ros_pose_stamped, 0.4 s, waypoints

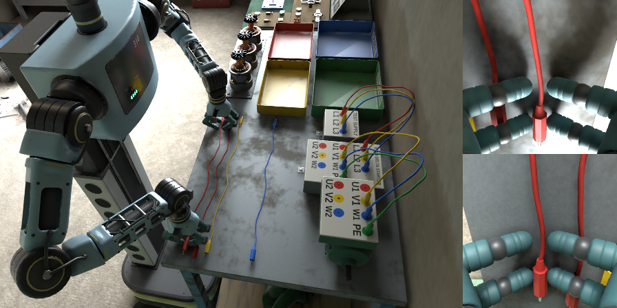R 240 -216 -8, 0 0 -100, 100 2 0, 11, tips 19 -13 109, 19 14 109, -19 14 109, -19 -14 109. L 234 239 -7, 0 0 -100, -100 -1 0, 10, tips 19 13 109, 19 -14 109, -19 -13 108, -19 14 109. Base. Camera 539 -645 894, -20 63 -75, 97 20 -9
right_pose: {position: {x: 0.2404, y: -0.2163, z: -0.0078}, orientation: {x: -0.699, y: -0.715, z: 0.001, w: 0.001}}
right_gripper: {position: 0.0105}
right_thumb: {thumb_x: 0.0186, thumb_y: -0.0130, thumb_z: 0.1087}
right_index: {index_x: 0.0186, index_y: 0.0137, index_z: 0.1086}
right_middle: {middle_x: -0.0186, middle_y: 0.0140, middle_z: 0.1086}
right_ring: {ring_x: -0.0186, ring_y: -0.0137, ring_z: 0.1087}
left_pose: {position: {x: 0.2338, y: 0.2390, z: -0.0074}, orientation: {x: -0.710, y: 0.704, z: 0.001, w: 0.002}}
left_gripper: {position: 0.0104}
left_thumb: {thumb_x: 0.0186, thumb_y: 0.0129, thumb_z: 0.1089}
left_index: {index_x: 0.0186, index_y: -0.0137, index_z: 0.1089}
left_middle: {middle_x: -0.0186, middle_y: -0.0134, middle_z: 0.1078}
left_ring: {ring_x: -0.0186, ring_y: 0.0138, ring_z: 0.1090}
base: {forward: 0.0000, left: 0.0000, turn_left: 0.000}

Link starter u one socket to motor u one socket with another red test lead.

right_pose: {position: {x: 0.2409, y: -0.2162, z: -0.0082}, orientation: {x: -0.699, y: -0.715, z: 0.001, w: 0.002}}
right_gripper: {position: 0.0000}
right_thumb: {thumb_x: 0.0186, thumb_y: -0.0050, thumb_z: 0.1088}
right_index: {index_x: 0.0186, index_y: 0.0061, index_z: 0.1087}
right_middle: {middle_x: -0.0186, middle_y: 0.0131, middle_z: 0.1088}
right_ring: {ring_x: -0.0186, ring_y: -0.0140, ring_z: 0.1088}
left_pose: {position: {x: 0.2340, y: 0.2393, z: -0.0088}, orientation: {x: -0.710, y: 0.704, z: -0.002, w: 0.002}}
left_gripper: {position: 0.0000}
left_thumb: {thumb_x: 0.0186, thumb_y: 0.0048, thumb_z: 0.1090}
left_index: {index_x: 0.0186, index_y: -0.0060, index_z: 0.1089}
left_middle: {middle_x: -0.0186, middle_y: -0.0135, middle_z: 0.1090}
left_ring: {ring_x: -0.0186, ring_y: 0.0141, ring_z: 0.1091}
base: {forward: -0.0001, left: 0.0000, turn_left: 0.000}
